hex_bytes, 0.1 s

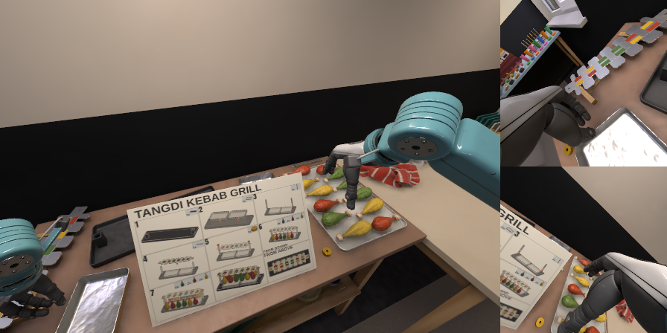R 205 310 348, 0 100 0, -10 0 99, 96, tips 15 -12 123, 21 106 124, 4 106 125. L -430 495 172, 22 97 5, 95 -23 23, 15, tips 15 -32 124, 21 -62 125, 4 -62 125. Base. Head -6 36. Camera 572, 0 59 81, 100 0 0

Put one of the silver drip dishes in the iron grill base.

8008008008008008000008008008008008008008008008008047FC84E800800800D87800800800800800800800800800800800800800800
